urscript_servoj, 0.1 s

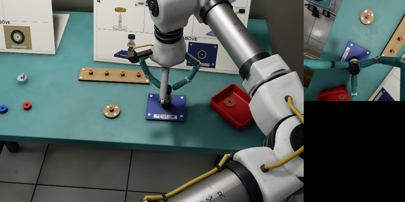R joints 100 71 -84 94 -89 99 -146, 524 -390 927, 0 0 -100, 98 -18 0, 29, tips 0 -21 168, 18 11 168, -18 10 167. Torso joints 264. Base. Camera -38 -342 1622, 62 -1 -78, -4 -100 -1
servoj([1.7479, 1.2322, -1.4691, 1.6329, -1.5448, 1.7294, -2.5534])
rq_move(212)
set_thumb([0.000, -0.021, 0.168])
set_index([0.018, 0.011, 0.168])
set_middle([-0.018, 0.010, 0.167])
set_torso([0.264])
set_base([0.000, 0.000, 0.0000])

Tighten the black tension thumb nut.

servoj([1.7517, 1.2329, -1.4716, 1.6314, -1.5424, 1.7311, -2.9042])
rq_move(226)
set_thumb([0.000, -0.016, 0.168])
set_index([0.014, 0.008, 0.168])
set_middle([-0.014, 0.008, 0.167])
